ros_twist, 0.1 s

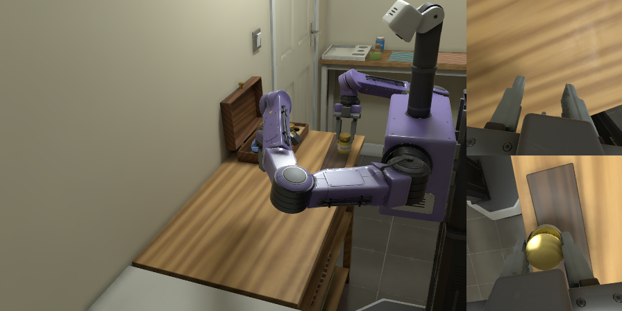R 284 -331 901, 2 32 -95, 100 -5 0, 43. L 464 72 972, 13 -10 -99, -61 -80 0, 49. Base. Camera 103 1284 1642, 33 -83 -45, -94 -34 -7

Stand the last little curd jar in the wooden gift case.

right_twist: {linear: {x: 0.072, y: -0.092, z: 0.041}, angular: {x: 0.00, y: 0.00, z: 0.00}}
right_gripper: {position: 0.034}
left_twist: {linear: {x: 0.000, y: 0.000, z: 0.000}, angular: {x: 0.00, y: 0.00, z: 0.00}}
left_gripper: {position: 0.049}
cmd_vel: {linear: {x: 0.000, y: 0.000}, angular: {z: 0.00}}
